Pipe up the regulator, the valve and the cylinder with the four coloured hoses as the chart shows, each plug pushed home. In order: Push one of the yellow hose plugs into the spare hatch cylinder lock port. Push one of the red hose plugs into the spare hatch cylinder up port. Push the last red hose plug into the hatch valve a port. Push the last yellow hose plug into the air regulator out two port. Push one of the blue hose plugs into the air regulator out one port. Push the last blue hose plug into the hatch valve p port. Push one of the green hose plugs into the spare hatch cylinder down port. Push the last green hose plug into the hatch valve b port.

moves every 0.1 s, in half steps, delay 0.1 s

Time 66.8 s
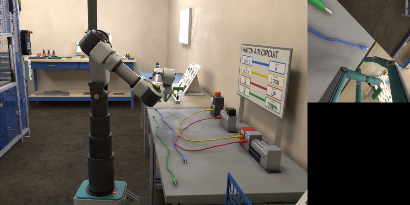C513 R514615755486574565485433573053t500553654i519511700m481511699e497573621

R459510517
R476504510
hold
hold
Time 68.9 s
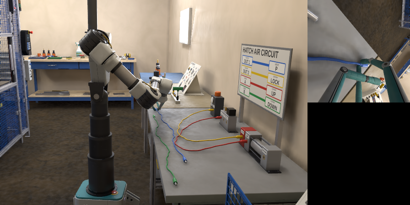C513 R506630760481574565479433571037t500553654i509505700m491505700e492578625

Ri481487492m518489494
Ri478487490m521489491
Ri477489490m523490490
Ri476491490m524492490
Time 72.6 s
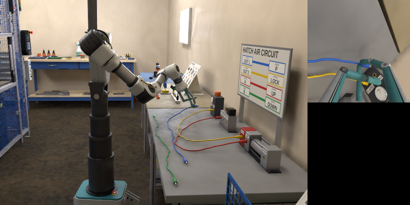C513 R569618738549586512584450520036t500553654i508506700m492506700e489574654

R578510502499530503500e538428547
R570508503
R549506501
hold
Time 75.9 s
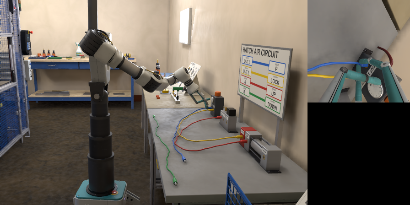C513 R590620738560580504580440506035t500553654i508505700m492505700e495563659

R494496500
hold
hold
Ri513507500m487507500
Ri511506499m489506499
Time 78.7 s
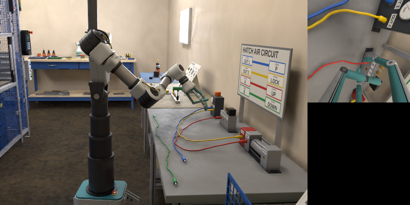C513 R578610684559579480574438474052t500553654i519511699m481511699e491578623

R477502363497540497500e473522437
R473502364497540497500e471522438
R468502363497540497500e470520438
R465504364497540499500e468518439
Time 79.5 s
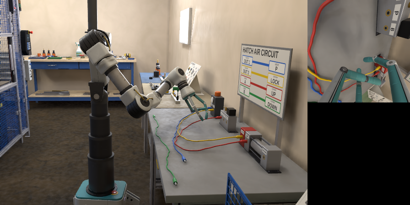C513 R567611636546577455555436446052t500553654i519511699m481512699e480585603

R448504372497538499500e401572545
R443504369496540499500e404564548
R440504368494540500500e419546537
R443504369493540498500e431536535
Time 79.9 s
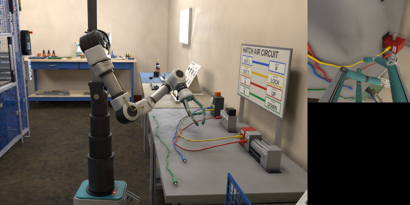C513 R557612614535577447542436435052t500553654i519511699m481511699e464596610

R444506371495540497500e439530539
R444506371495540497500e446526547
R443508369496540499500e455520555
R445512369496540499500e464516558
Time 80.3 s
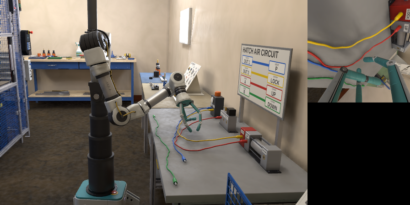C513 R547613592523576439525435428052t500553654i519511699m481511699e454601617

R445516369494538500500e475510559
R449522374494532500500e479506557
R453528381496524499500e482504542
R462532401e480506515
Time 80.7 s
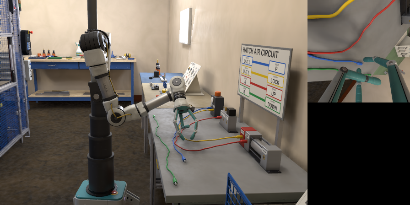C513 R538617570510575435511434426052t500553654i519511699m481511699e450602626

R471534423498508501500
R483524453
R491512478
hold
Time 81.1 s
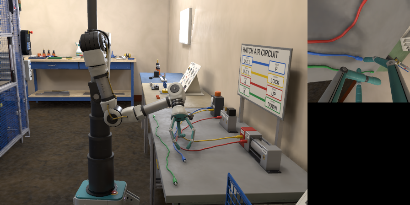C513 R534621560507575434509434426052t500553654i519511699m481511699e448603625

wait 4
R499496503
hold
hold
R501518496
R503538489
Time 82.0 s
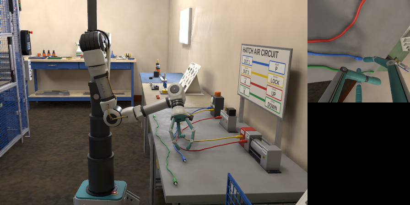C513 R534622559508574434509433426052t500553654i519511699m481511699e448603625

R502550487
R501546491
R499530498
hold
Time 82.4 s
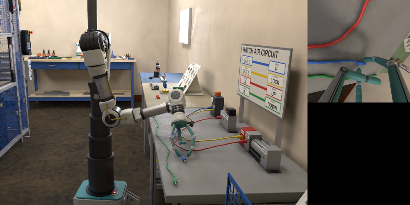C513 R535630558507574434509433426052t500553654i519511699m481511699e446604624

hold
hold
hold
Ri488493500m510494500
Ri486492499m514491499
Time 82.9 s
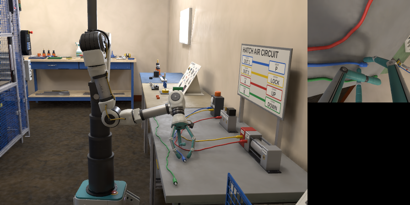C513 R535630558508575434509433426052t500553654i519511699m481511699e445604624

Ri486492498m515491498
hold
Ri488494497m513494496
Ri482493495m518492494
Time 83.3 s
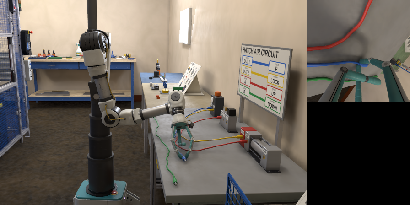C513 R535630558508574434509433426036t500553654i509504699m491504700e445604624

Ri480493494m521492493
Ri477494492m524493491
Ri474494490m526494490
Ri473496490m527496490
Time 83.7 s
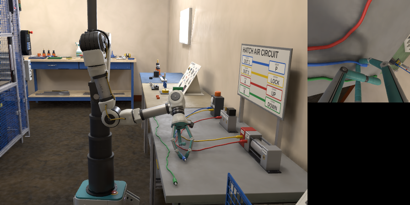C513 R535630558508574434509433426034t500553654i508502700m492502700e445604624

hold
hold
R501478510
R507452523500498500500
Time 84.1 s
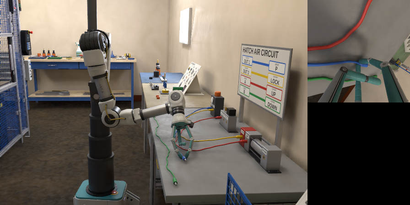C513 R535630558508574434509433426034t500553654i508503700m492503700e446604625

R519428551500490500500e523494512
R525422578502480499500
R530438600504468501500
R531460610507458502500
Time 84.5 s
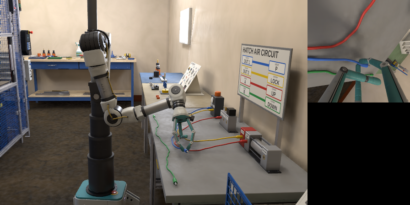C513 R538620566512575435514434426034t500553654i508502700m492502700e449603628

R531480614507454502500
R533490615507452502500e481502521
R533494615505452503500e484502516
R534496613506450504500e489502512
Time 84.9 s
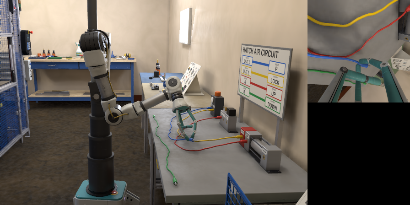C513 R545616585527577443533437430034t500553654i508502700m492502700e446603632

R534498613506450504500e494500514
R534498613508450504500e498498513
R537496614508452504500e504496513
R536496612506452506500
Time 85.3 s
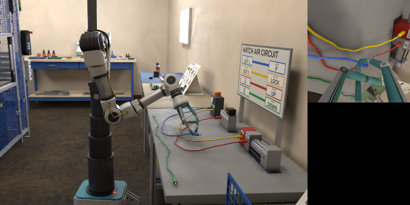C513 R552617604540580455554440441034t500553654i508502700m492502700e445603635

R538496612506452506500
R538498612504450507500
R538496612506450504500
R538496612504450505500
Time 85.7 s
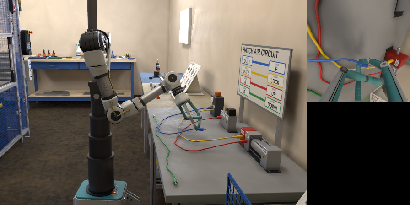C513 R559617623547583469570444456034t500553654i508502700m492502700e448602637

R538496612504450507500
R540496611504450507500e542488505
R542496610504452507500e546484504
R544498610502452508500
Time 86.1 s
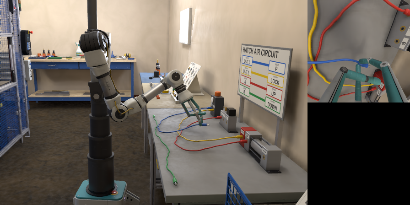C513 R567617643550585485582447477034t500553654i508502700m492502700e454600639

R550498610502452506500
R560500607502454506500
R571506590501462504500
R580510571501474504500
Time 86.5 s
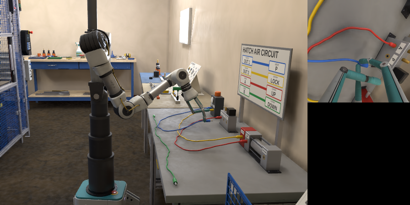C513 R576617661549587499587451499034t500553654i508502700m492502700e464595641

R575512543
R560510523
R535504510
R516500503
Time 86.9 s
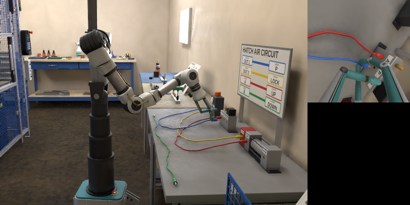C513 R588620669547588503588452507034t500553654i508502700m492502700e473590643

hold
hold
hold
hold
R505494503
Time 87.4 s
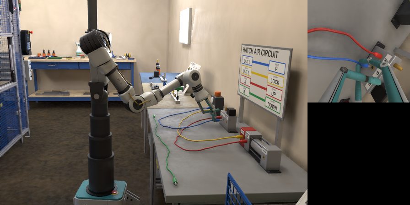C513 R589620669548588503587452506034t500553654i508502700m492502700e474590642

R509492503
R514492504
R511496503
R511498503
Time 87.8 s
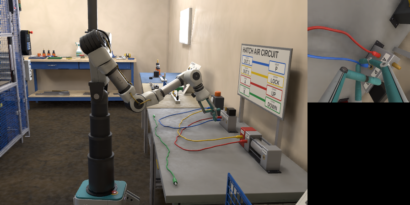C513 R591619669548588503587452506034t500553654i508502700m492502700e475589643

R509498503
R512496505501498496500
R512494505501498491500
R511494503501500483500
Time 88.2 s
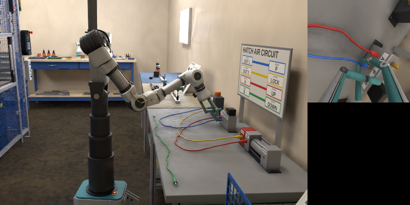C513 R593619669549587504587451507033t500553654i508501700m492501700e476588642

R513494502501500477500
R518496503501500479500
R526494502501500483500
R533490504
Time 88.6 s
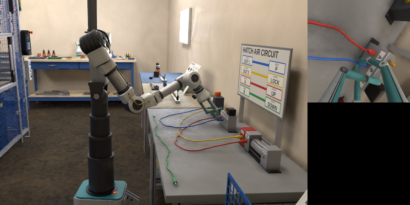C513 R596618669558581504581442507035t500553654i508496699m492496699e473591641

R540488506i493507498m507507498
R535488505i489515497m510515497
R524492503i490515496m509515496
R503496501i489515497m510515497
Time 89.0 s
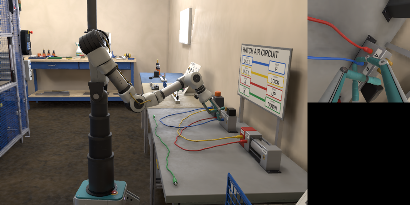C513 R599618670558581504581442507039t500553654i509492696m490492696e475589641

R485498501i489514499m511514499
R477498499i487513502m513513502
R474498498
R481496500
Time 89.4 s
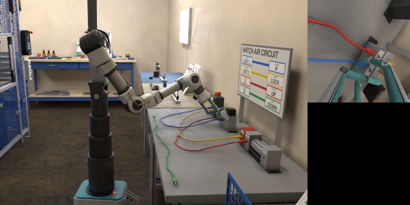C513 R597619669559580504580441506036t500553654i509503700m490503700e472591641

hold
hold
hold
Ri509505500m491505500
Ri513507500m487507500
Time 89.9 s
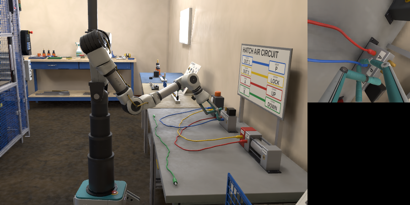C513 R596619669560580504580440506037t500553654i509506701m490506701e471592641

Ri512507499m488507499
Ri509504500m492504500
Ri501500500m500500499
R498500501i498499500m502499500
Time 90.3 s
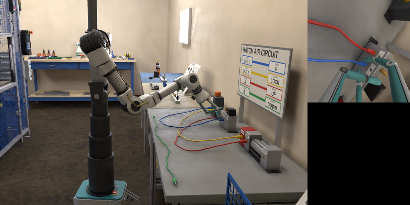C513 R596618669560580504580440506057t500553654i522513700m478513700e471592641

Rm503498500
Ri498499499m502499500
hold
hold
R485478499
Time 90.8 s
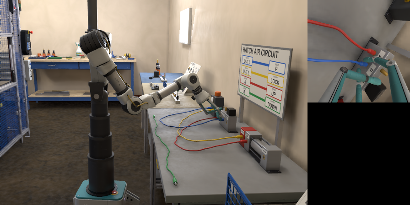C513 R596619669560580504580440506052t500553654i519511700m481511700e471592641

R469458489
R459446457500504500500
R456448422500510500500
R461462393500518500500e480518458
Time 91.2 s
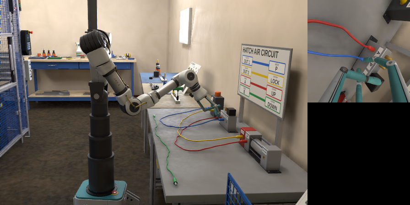C513 R590612663560580503580440505052t500553654i519511700m481511700e468594639

R468476376499526498500
R475488369499534498500
R480494368499538498500
R483498369499540498500
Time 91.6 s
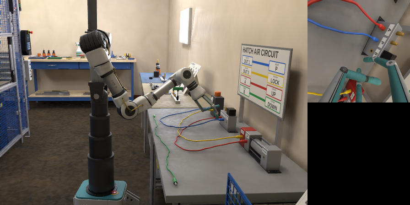C513 R586609642561579494579439491052t500553654i519511700m481511700e464597632

R483500369497540499500
R479502370497540499500
R473502370497540499500
R467504372497542497500
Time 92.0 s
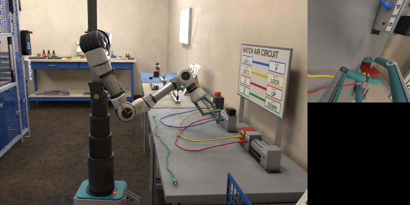C513 R582610619558579480574438474052t500553654i519511700m481511700e462598628

R461502372497542497500
R456502376497542497500e482508470
R452502377497540499500e483508468
R446502379497540499500e481508468
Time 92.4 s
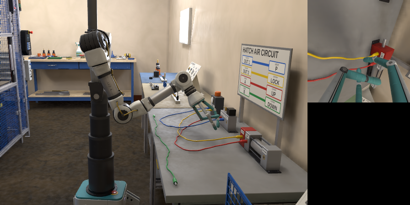C513 R575610596553578466565437458052t500553654i519511700m481511700e458600624

R442502380497540499500
R437502382497542499500
R433500383497542499500
R430500386497542499500
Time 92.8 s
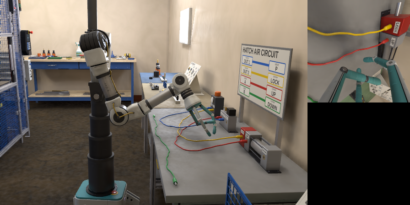C513 R564611576544577454554436445052t500553654i519511700m481511700e455601620

R426500389497540499500
R424502390497540499500e480504471
R423502391497540499500
R424502390496540499500
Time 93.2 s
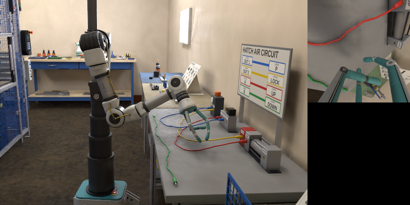C513 R551612556533576445539435434052t500553654i519511700m481511700e452602616

R423504391496540499500
R424506390496542499500
R424508388497542499500
R426512389497540499500e496496461
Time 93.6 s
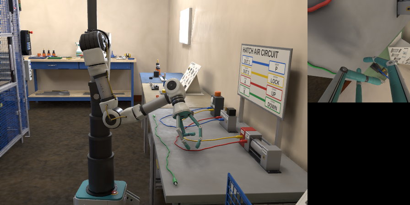C513 R538613537520575437522434428052t500553654i519511700m481511700e450602612

R426514389496538501500e494496456
R431520392496530501500
R438526398498524501500
R450530417
